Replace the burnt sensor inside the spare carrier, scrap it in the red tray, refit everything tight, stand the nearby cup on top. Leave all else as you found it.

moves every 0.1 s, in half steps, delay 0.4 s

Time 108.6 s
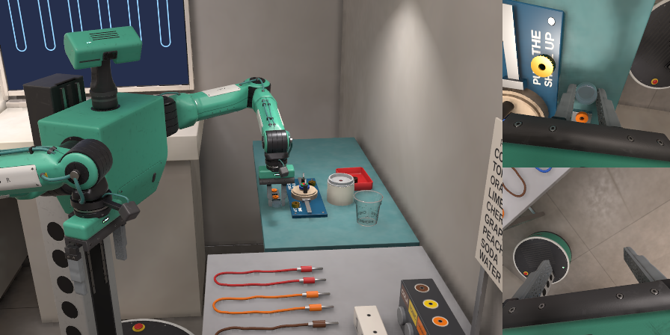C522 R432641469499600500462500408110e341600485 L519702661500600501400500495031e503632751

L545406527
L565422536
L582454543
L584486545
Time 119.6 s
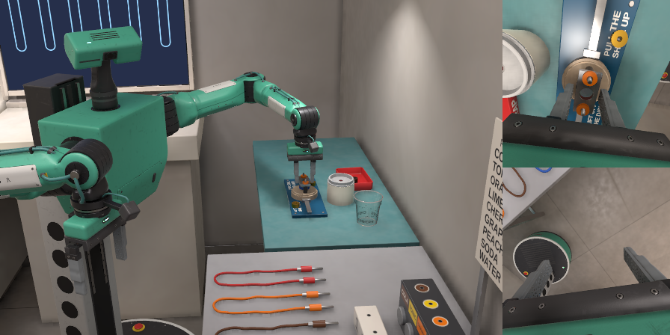C522 R432641469499600500462500408110e341600485 L542688673500600501400500495042e499627755

hold
L498478500
L498460502500498500500
L500458502500488500500e500484500
L501466506500474500500e500484498
L505470515500448500500e495490505
L511472529500422500500e488494512
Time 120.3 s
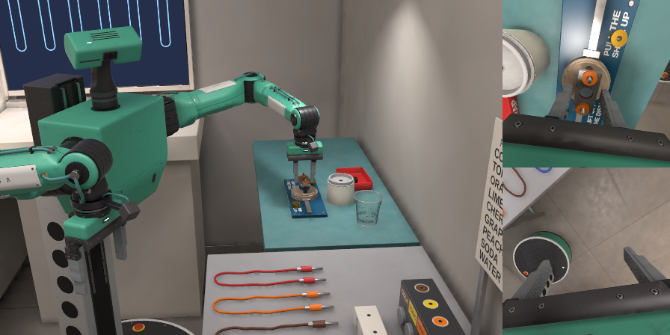C522 R432641469499600500462500408110e341600485 L542686673500600501400500495042e499627755

L516476546498406500500e481496519
L520486560498400500500e474502527
L523506565500398500500
L524528563500400500500
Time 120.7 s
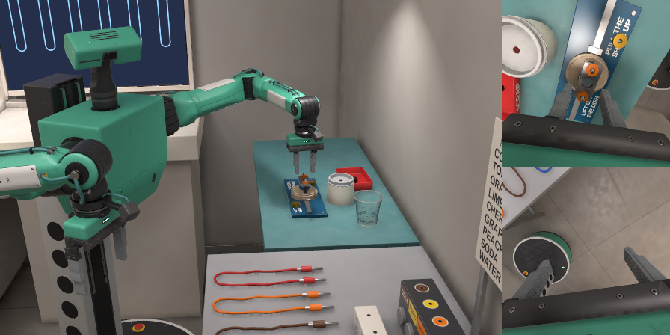C522 R432641469499600500462500408110e341600485 L543679674500600501403500475042e499625756

L520554549500404500500
L514572536500412500500
L506568521500434500500
L502550510500458500500
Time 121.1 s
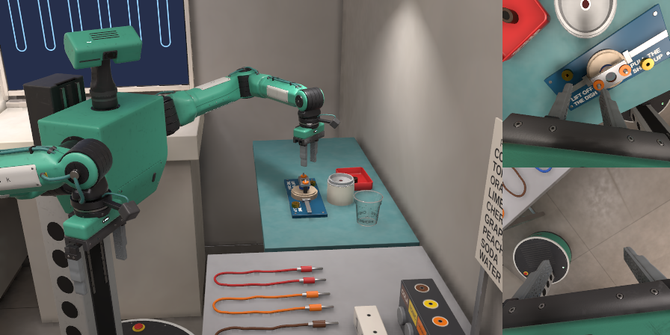C522 R432641469499600500462500408110e341600485 L547676685500600500442500418042e493625761

L498524502500480498500
L498508500
hold
hold
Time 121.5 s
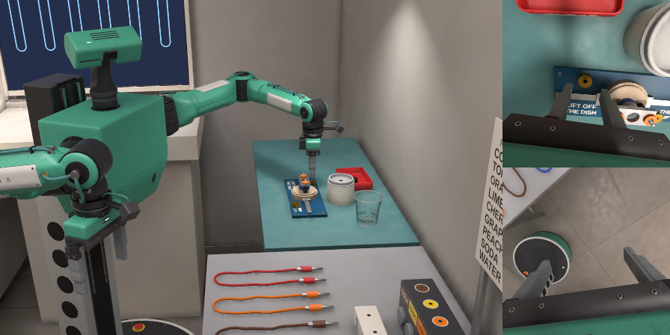C522 R432641469499600500462500408110e341600485 L550689693499600500500500400042e490629764

L498508502500502500493
L498520502e503494495
L500528500e509498492
L500526500
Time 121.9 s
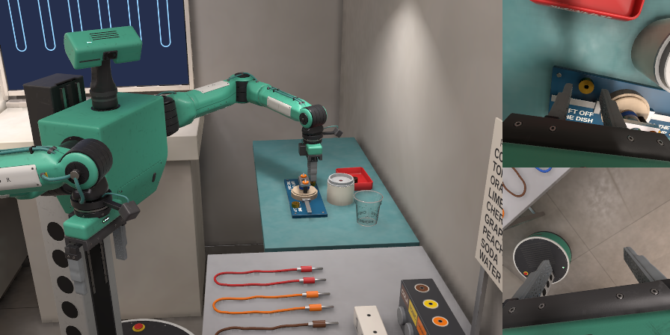C522 R432641469499600500462500408110e341600485 L550693693500600500509500400042e490630764

L498518500
hold
L498500500
L498498500500500500465
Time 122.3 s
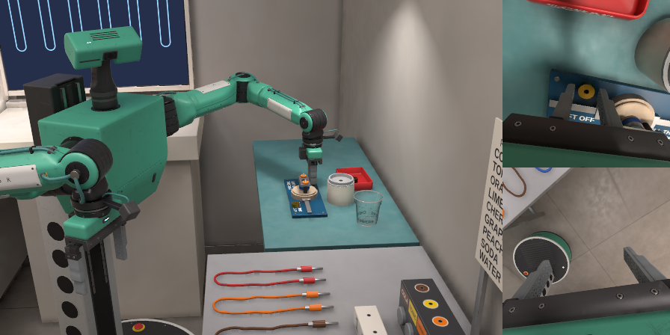C522 R432641469499600500462500408110e341600485 L550697693500600500508500400035e491630764

hold
hold
hold
hold
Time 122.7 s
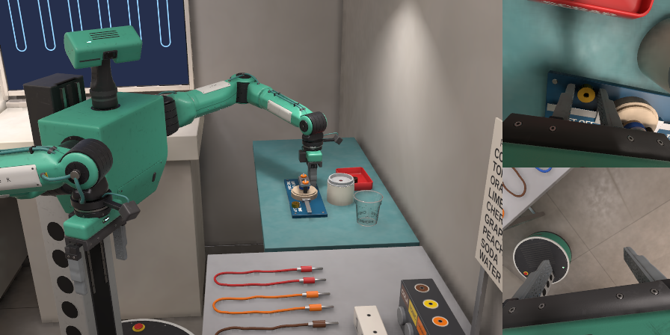C522 R432641469499600500462500408110e341599485 L550699694500600500508500400035e491630764

hold
L498480500500492500500
L498456500500480500500
L493428495500456500500
L488414486500432500500
L482420475500414500500
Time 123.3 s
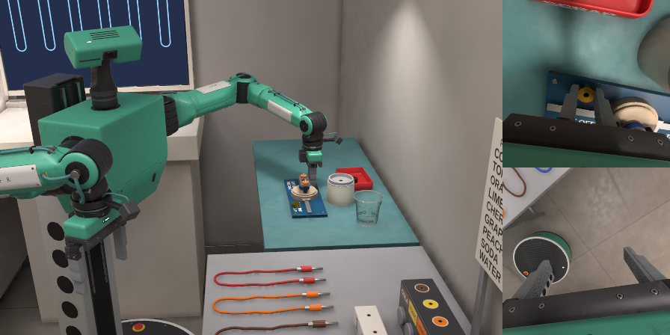C522 R432641469499600500462500408110e341599485 L550699693500600500509500400023e491630764

L476436463500404500500e514478486
L473462458500400500500e517482483
L473480458498400500500e517490483
L476500463498402500500e516496485
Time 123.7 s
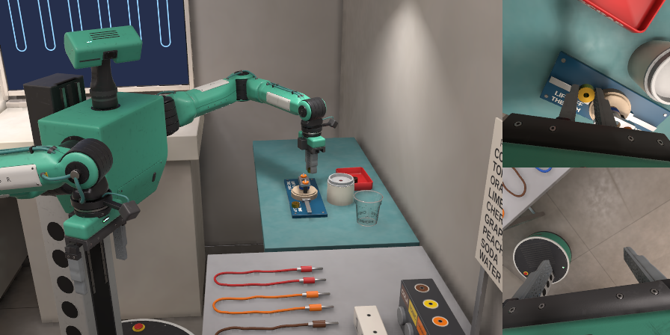C522 R432641469499600500462500408110e341599485 L549684691500600500545500411023e490628764

L481510473498408500500e512498488
L487514484500428500500e509496490
L493510493500450500500e505500495
L498504498498474500500
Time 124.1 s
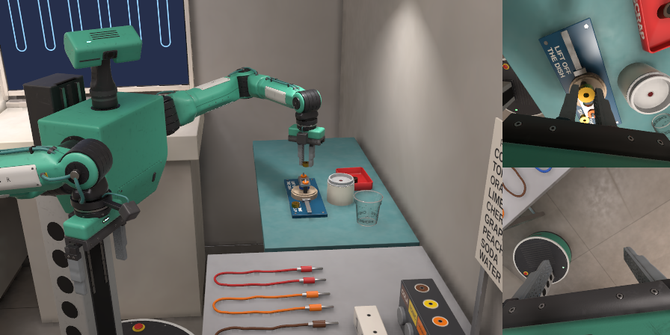C522 R432641469499600500462500408110e341599485 L544677683500600500592500462023e493625761

hold
L498500502500498500500
hold
hold
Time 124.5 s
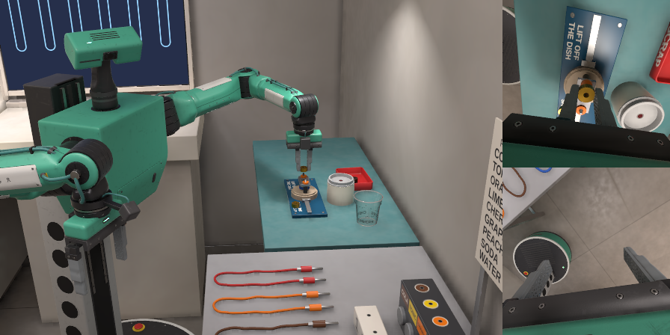C522 R432641469499600500462500408110e341600485 L542680679500600500600500508023e495624760

hold
L498502500
L498506500
L498508502
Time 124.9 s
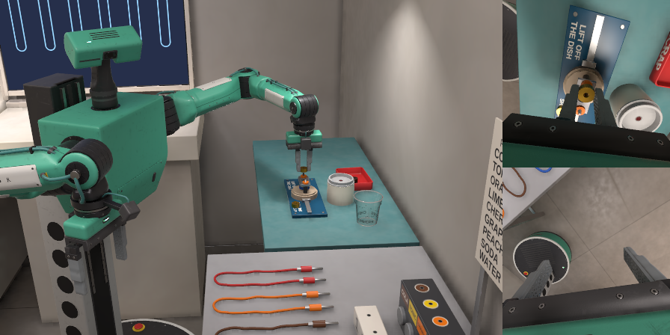C522 R432641469499600500462500408110e341599485 L542680679500600500600500510023e495625760

L498508502
L498508502
L498508500
hold
L498500500
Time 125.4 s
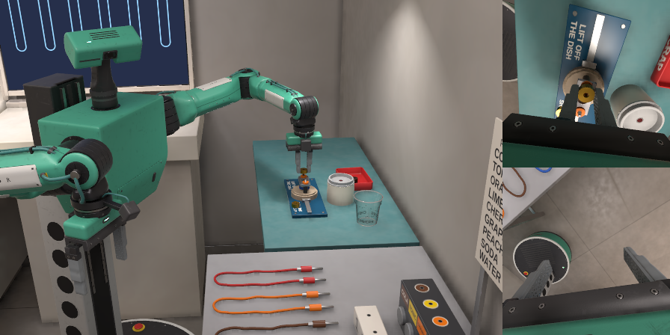C522 R432641469499600500462500408110e341599485 L542681679500600500600500510023e495625760

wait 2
L498500500500544500500
L498500500500590500500
L498500500500610500500e502498498
L498500500500610500500
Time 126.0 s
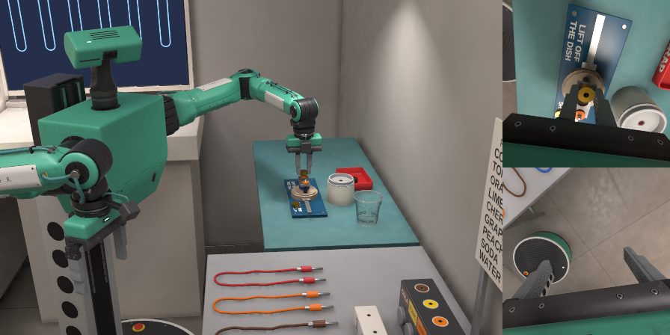C522 R432641469499600500462500408110e341599485 L542683679500600500600500510023e495625760

L498500500500610500500
L498500500500612500500
L498500500500612500500e502500500
L498500500500610500500
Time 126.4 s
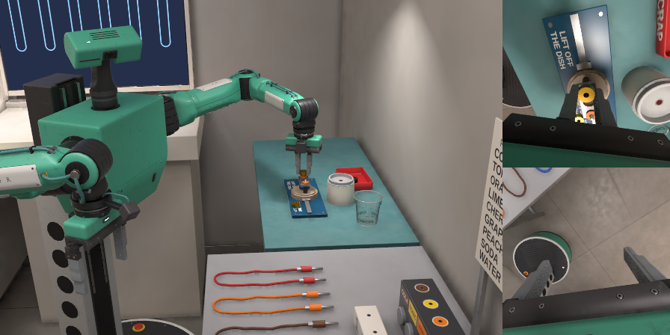C522 R432641469499600500462500408110e341600485 L542683679500600500592500460023e495626760

L498500500500610500500
L498500500500612500500e502500498
L498500500500612500500
L498500500500610500500
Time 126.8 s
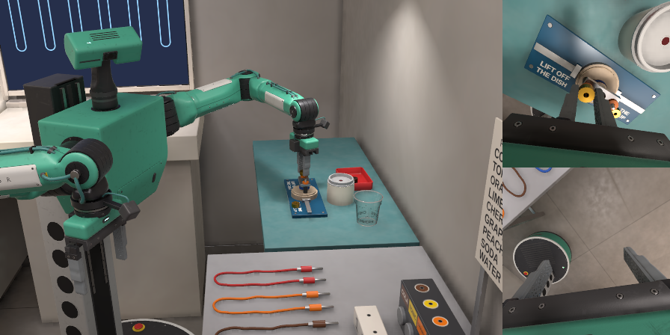C522 R432641469499600500462500408110e341599485 L542683679500600500535500406023e495626760

L498500500500610500500
L498500500500610500500e503494495
L498500500500612500500
L498500500500612498500
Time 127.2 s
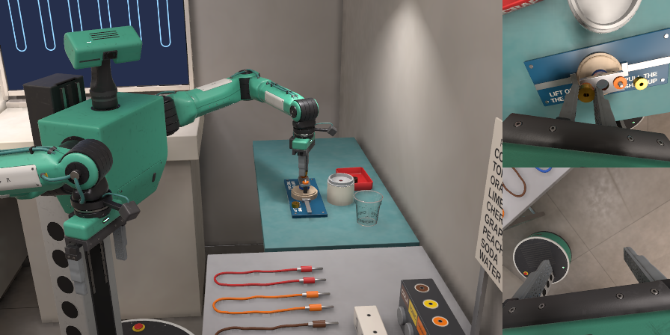C522 R432641469499600500462500408110e341600485 L542683679499600500457500410023e495626760

L498500500500610498500
L498500500500610498500
L498500500500612498500e502498498
L498500500500612498500
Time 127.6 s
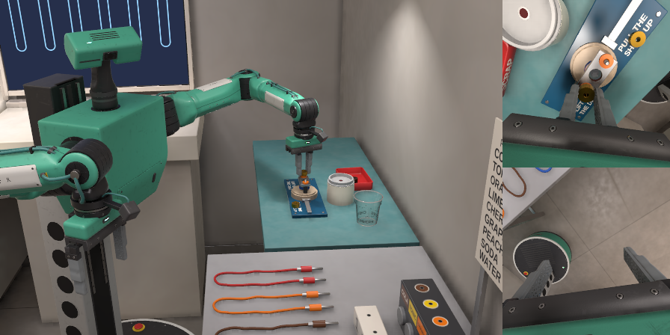C522 R432641469499600500462500408110e341600485 L542683680499600500405499468023e495626759

L498500500500610498500
L498500500500610498500
L498500500500610498500e502500498
L498500500500610498500
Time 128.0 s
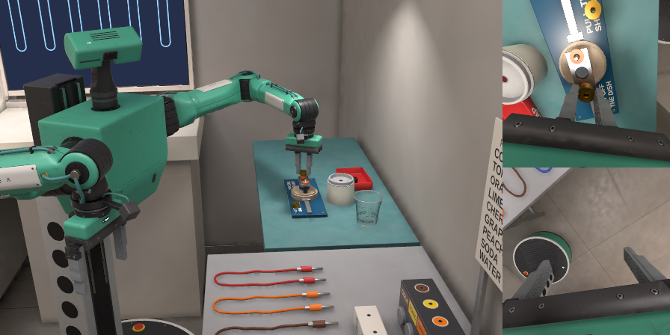C522 R432641469499600500462500408110e341600485 L542683680500600500411500546023e495627760

L498502500500612498500
L498502500500612500500e502498498
L498502500500610500500
L498502500500602500500
